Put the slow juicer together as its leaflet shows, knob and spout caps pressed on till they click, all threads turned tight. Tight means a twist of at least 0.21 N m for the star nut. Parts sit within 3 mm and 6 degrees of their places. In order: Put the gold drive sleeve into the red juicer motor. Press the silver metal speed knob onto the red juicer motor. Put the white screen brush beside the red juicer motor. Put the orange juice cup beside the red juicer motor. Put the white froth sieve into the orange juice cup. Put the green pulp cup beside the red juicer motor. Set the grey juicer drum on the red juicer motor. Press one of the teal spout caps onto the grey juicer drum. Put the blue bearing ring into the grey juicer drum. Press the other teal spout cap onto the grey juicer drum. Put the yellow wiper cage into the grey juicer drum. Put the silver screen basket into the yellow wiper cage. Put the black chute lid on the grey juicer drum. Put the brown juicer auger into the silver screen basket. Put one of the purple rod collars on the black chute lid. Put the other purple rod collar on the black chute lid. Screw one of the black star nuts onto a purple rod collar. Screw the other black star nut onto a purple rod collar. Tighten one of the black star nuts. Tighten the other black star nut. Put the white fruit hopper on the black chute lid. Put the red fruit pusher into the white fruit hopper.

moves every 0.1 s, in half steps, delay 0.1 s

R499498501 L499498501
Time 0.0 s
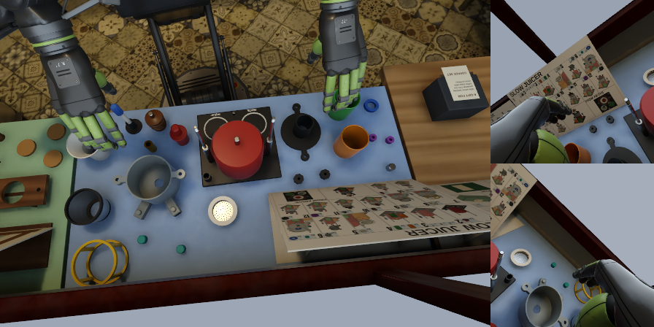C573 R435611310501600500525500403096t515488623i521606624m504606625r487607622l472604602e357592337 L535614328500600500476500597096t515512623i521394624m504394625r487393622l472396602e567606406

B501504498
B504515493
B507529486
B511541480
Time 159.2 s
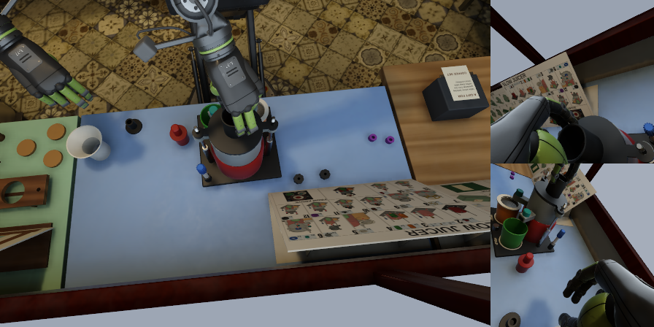C573 R404625330500600499574499432021t515529624i524565625m506565625r490540566l479539559e345603404 L491618312499600499443500582050t515486624i524421626m507421626r490457556l478458551e548557363

L501478501t500505500i500495500m500495500r500501504l500501503
L502466504t500502500r500502507l501502506e495482512
L503460503r500501504l501502505
L501464501r500499504l500500503
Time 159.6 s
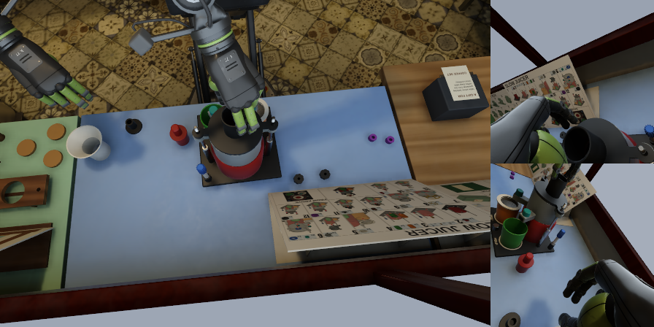C573 R404625330500600499574499432021t515529624i524565625m506565625r490540566l479539559e345603404 L491614312499600499443500582061t515491624i524416626m507415626r490459561l479460556e548555365

L501474501r500500502l500500502
Lr500500502l500500502
hold
Lr500501501
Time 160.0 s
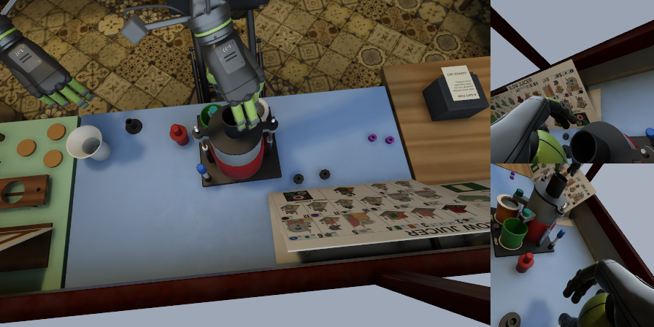C573 R404625330500600499574499432021t515529624i524565625m506565625r490540566l479539559e345603404 L491609312499600499443500582061t515491624i524416626m507415626r490459564l478461559e548553366

L502498504r500501501
hold
Lr500500501
hold
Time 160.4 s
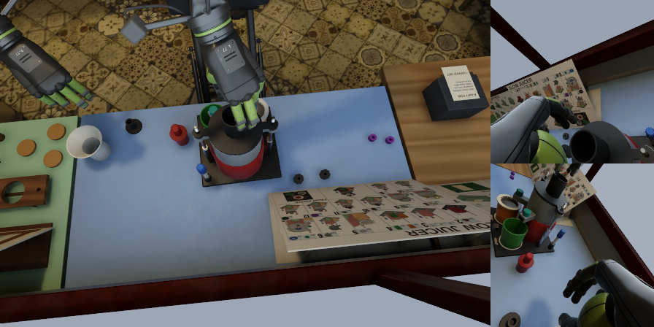C573 R404625330500600499574499432021t515529624i524565625m506565625r490540566l479539559e345603404 L491609312499600499443500582061t515491624i524416626m507415626r490460565l478461559e548553366

L503496503
hold
L503498503
hold
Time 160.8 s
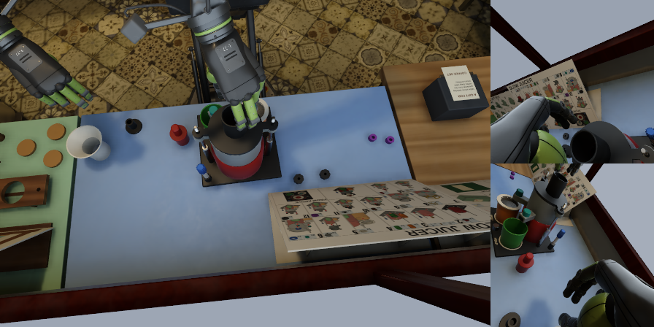C573 R404625330500600499574499432021t515529624i524565625m506565625r490540566l479539559e345603404 L491609312499600499443500582061t515491624i524416626m507415626r490459566l478461559e548553366

hold
L509488502t500489500i500511500m500511500
L520480505t501497500i500501500m500502500
L548490509500502500500t501491500i500503500m500505499r500500498l500500498
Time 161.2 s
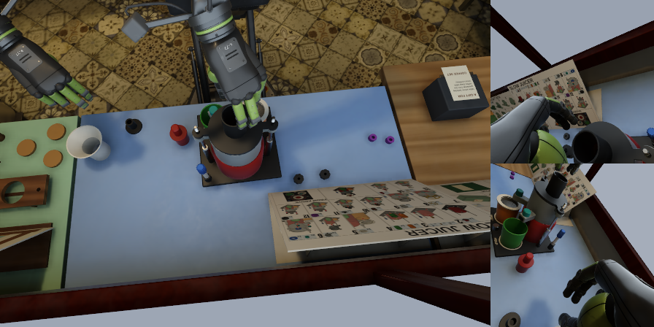C573 R404625330500600499574499432021t515529624i524565625m506565625r490540566l479539559e345603404 L492608312499600499443500582052t515487625i524420626m507420626r490459566l478461559e548553366

L577506511t500496500i500505500m500505500r500501500l501500500
L595522512500504500500t500497500i500505500m500506500e582510527
L602532513500504500500t500497500i500506500m500505500r500500501e588516532
L602538513500504500500t500495499i500503499e588524535
